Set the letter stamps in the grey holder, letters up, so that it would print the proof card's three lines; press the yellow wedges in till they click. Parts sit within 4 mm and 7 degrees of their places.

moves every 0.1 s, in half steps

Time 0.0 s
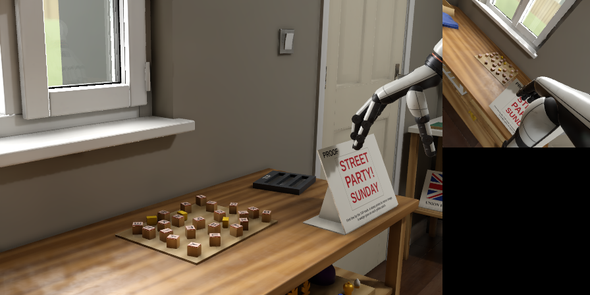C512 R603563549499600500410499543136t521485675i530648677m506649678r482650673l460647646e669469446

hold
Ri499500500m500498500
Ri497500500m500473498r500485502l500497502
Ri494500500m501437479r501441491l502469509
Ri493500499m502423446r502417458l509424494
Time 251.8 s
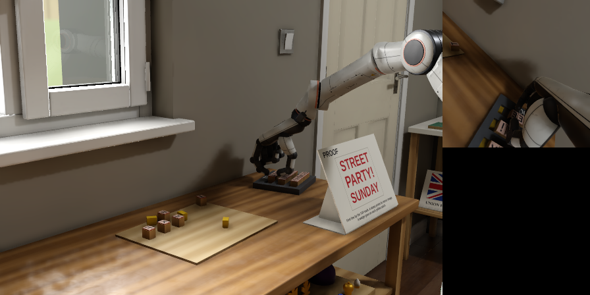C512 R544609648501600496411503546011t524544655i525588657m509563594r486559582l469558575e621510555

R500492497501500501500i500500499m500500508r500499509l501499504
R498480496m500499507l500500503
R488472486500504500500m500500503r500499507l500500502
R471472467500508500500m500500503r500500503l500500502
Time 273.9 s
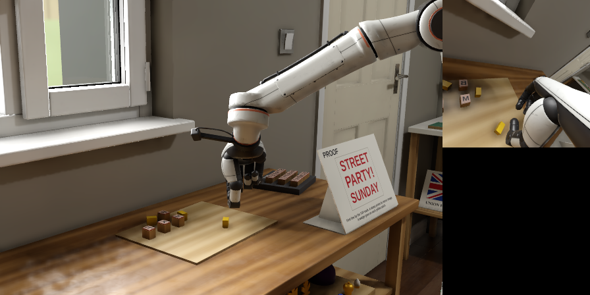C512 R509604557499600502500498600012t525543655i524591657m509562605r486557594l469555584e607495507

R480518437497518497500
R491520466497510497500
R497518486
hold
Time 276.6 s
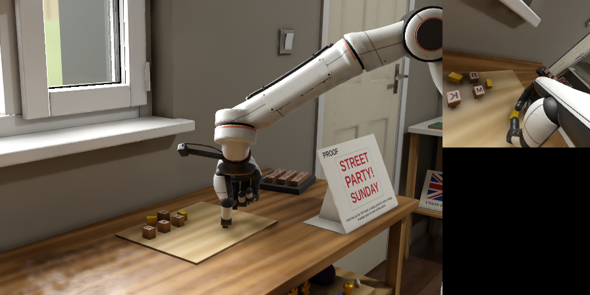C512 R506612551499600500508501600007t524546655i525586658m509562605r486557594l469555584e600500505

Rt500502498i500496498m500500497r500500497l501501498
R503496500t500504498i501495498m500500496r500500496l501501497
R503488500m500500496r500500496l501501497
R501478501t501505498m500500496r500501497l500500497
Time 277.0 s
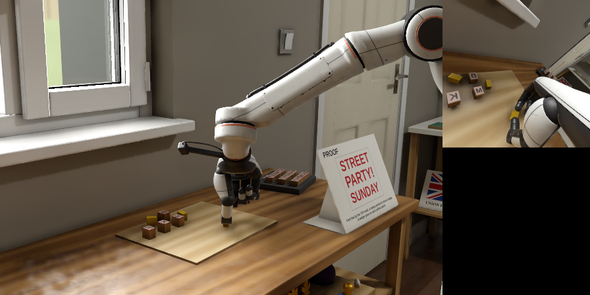C512 R506611551499600500508501600007t524545655i525585657m509562601r486557590l470556581e600499505

R501464501t501506498i501495498r500501497l500500497
R503456500t501507497i501494497m500500497r500501497l500501497
R503468500
Rt501508497i501493497m500501497r500501497l501501498
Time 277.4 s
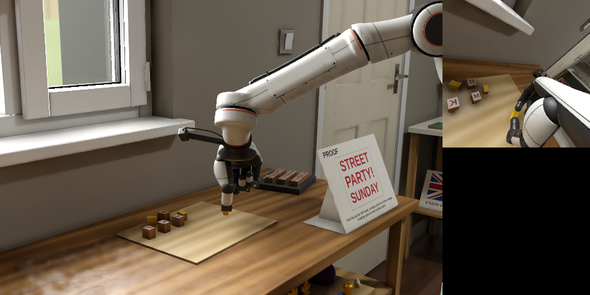C512 R506604551499600500508501600006t524546655i526585657m509562597r486559586l469557578e603497505

hold
Rt501509496i501492496m500501497r500501498l500500498
R503496503
R509492511500496500500t501511496i502490496m500500498r499501498l500500498
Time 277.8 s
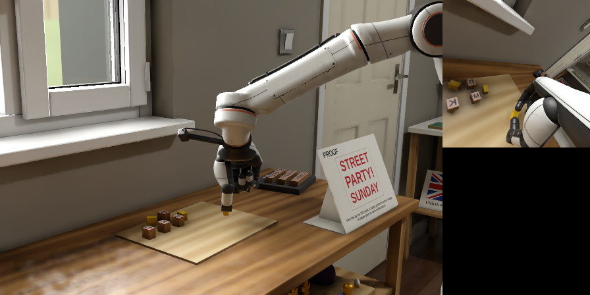C512 R506604551499600500507501600007t525546655i525585657m509563594r486560584l469557576e603497505

R515486522500492500500
R529484542499484501500t501512495i502489495m500500498r499501498l501501499
R540486560499478501500
R553492578500470500500t502513494i502488494m500501497r500501498l500501499
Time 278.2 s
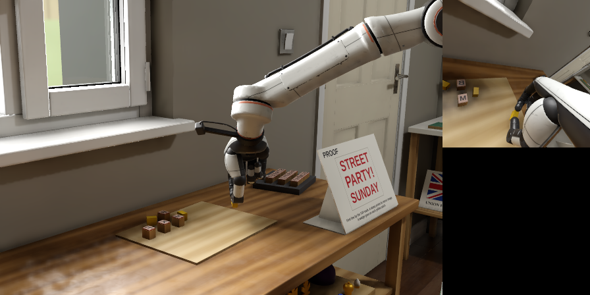C512 R513601562499600499493501600007t524546655i525585657m509563592r485560582l469558574e610493507

R560494590500464500500
R562496595499462501500
R562496595500460503500t501513494m500500499r500501498l500501499
R562498592500458503500
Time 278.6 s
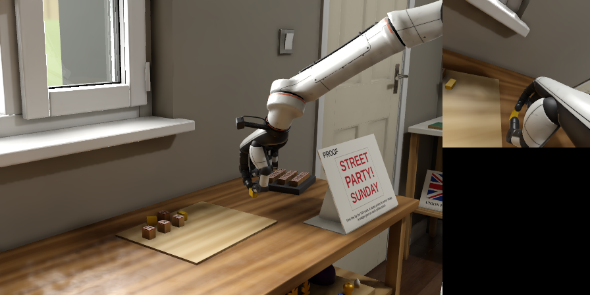C512 R526601582500600498463502593007t525546655i526585657m509564590r486561580l468560573e623488512

R556498583500462503500
R547496572501468501500
R541496561501474501500
R535496553501476501500
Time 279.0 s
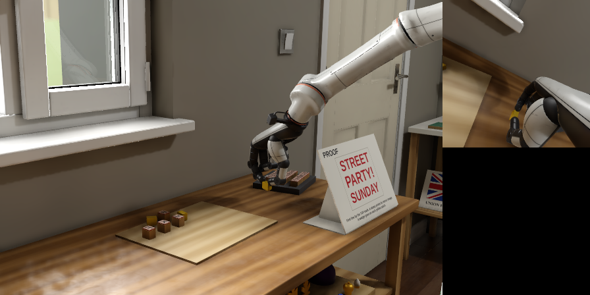C512 R535601597500600497442502582007t525546655i526585657m509564590r486562580l468560573e629487517

R534498551501478501500
R534498551500478500500
R534498551500478500500
R532498550500480500500
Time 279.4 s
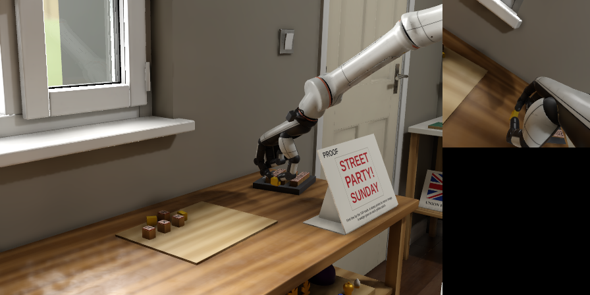C512 R542601608501600497429502570007t525546655i526585657m509564589r486562580l468560573e630488522

R535498553500478500500
R538500556499476501500
R543500565500474503500
R543502565500474503500
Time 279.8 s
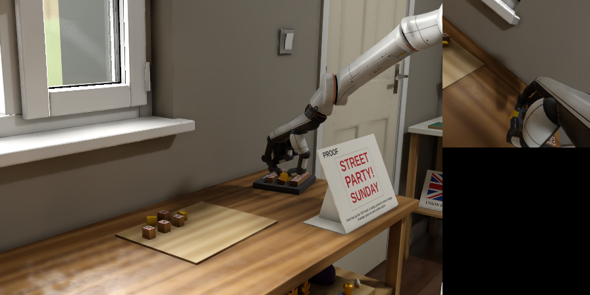C512 R551601621500600497417502556007t525546655i526585657m509564589r486562580l468560573e631491530

R541506561500478500500
R534510549500482500500
R521512531
R510510512500496500500
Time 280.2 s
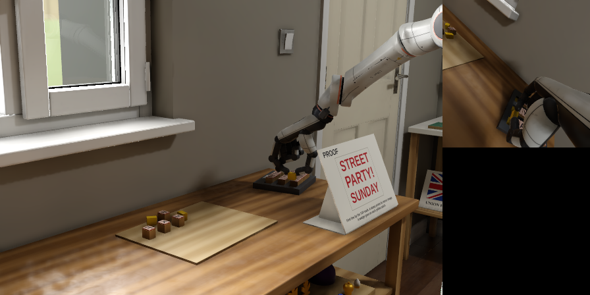C512 R556604631500600497411502546007t525546655i526585657m509564589r486562580l468560573e631495539

R503504503
hold
hold
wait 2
R500498497
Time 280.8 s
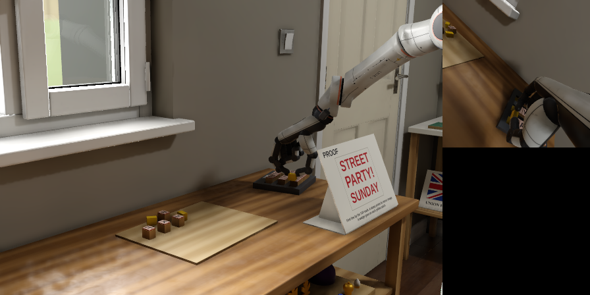C512 R556604631501600497411502546007t525546655i526585657m509564589r486562580l468560573e631495539

R501498496
R501498496
hold
hold
R501504499
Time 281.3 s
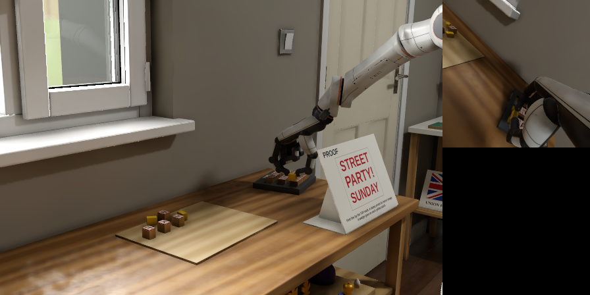C512 R556604630501600497411502546007t525546655i526585657m509564589r486562580l468560573e631495539

R504510498499498501500
R506512500
R506508503
R503508500
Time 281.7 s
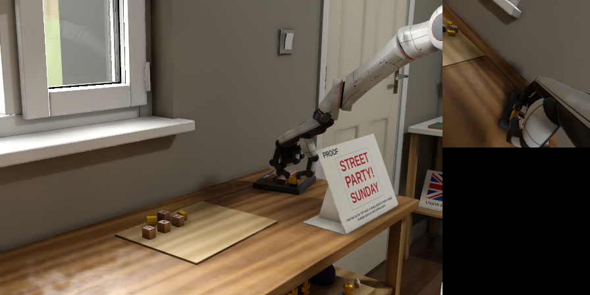C512 R557607631500600496411502545007t525546655i526585657m509564589r486562580l468560573e631496541

R501506499
R501506499
R501506499
R501506499
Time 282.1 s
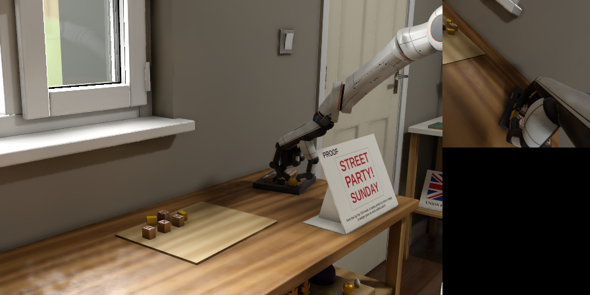C512 R557608631500600496411502545007t525546655i526585657m509564589r486562580l468560573e630496541

R500504497
R500502497
hold
hold
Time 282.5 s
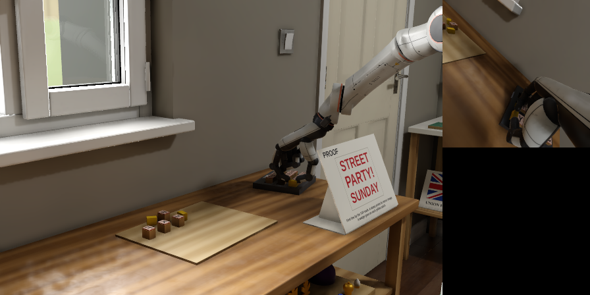C512 R557609631500600496411502545007t524546655i526585657m509564589r486562580l468560573e630496542

Rt501507497i501494497
Rt501500500i500499500
Rt500499500i500501500
Rt500498500i500502500
Rt500497500i500503500
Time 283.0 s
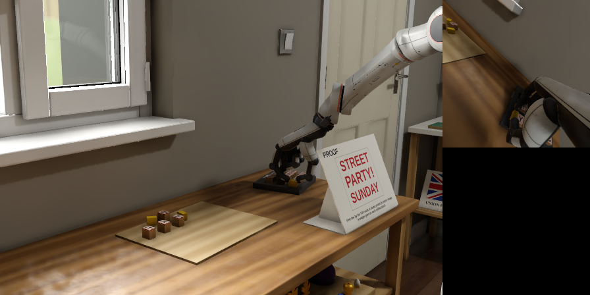C512 R557609631500600496411502545009t524545655i526586657m509564589r486562580l468560573e630496541

Rt500498500i500502500
Rt500499500
Rt500501500m500498507r500497504l501497504
R501494499t500502500i499500500m500497510r500498504l500498504
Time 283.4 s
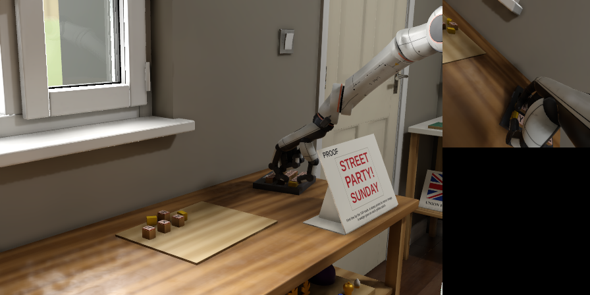C512 R557609631500600496411502545011t524543655i526588657m509563591r486561581l469559573e630496541

R503486497504500501500i499500499m500498511r500497509l501499506
R501484496507502501500t500506499i500494499m500500510r500498511l501498509
Rt500505500
Rt500504500
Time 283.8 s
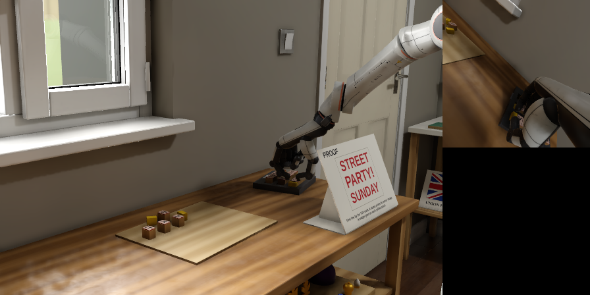C512 R557607630500600499411500546003t525548655i525584657m509561605r486557593l469556583e631495539

Rt500503500i501495500l501500501
Ri501495500
Rt500503500i501495500
Rt500504500i500495500
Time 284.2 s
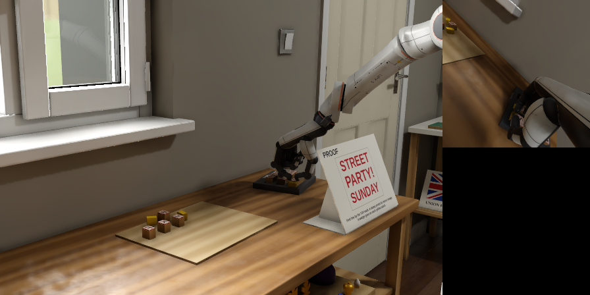C512 R557608630500600499411500546000t525551655i527578657m509561606r486557594l470556584e631495539

Rt500504500i500495500
Rt500504500
Rt500504500i500498500
R501502499t500505500
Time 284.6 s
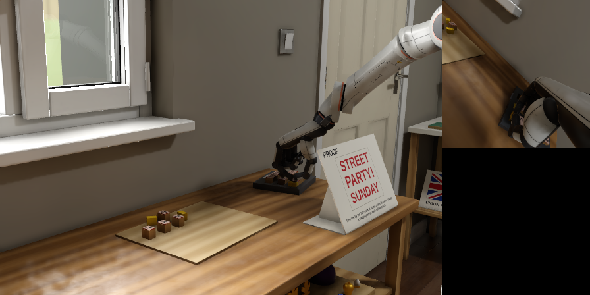C512 R557608630500600499411500546000t525556655i526575657m509561606r486557594l470556584e631495539

R501508499t500502499i500497499m500501499r500500499
R501516499t500502498i501497498m500500496r500500496l500500497
R501518499m500500495l500500496
R501520499m500500495r500500496
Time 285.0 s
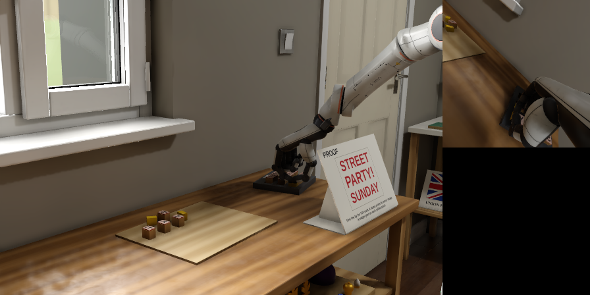C512 R557610631499600499411500546000t524557654i527574656m509562602r486557591l470556582e630496540

R503528497t501506498i501494498m500500496r500501496l501501497
R504536496499498499500t501511496i501490496m500500496r500500496l501501497
R503542494t501512495i501489495m500500496r500501496l501501497
R506546494i502490496m500500496r500501496l500501497
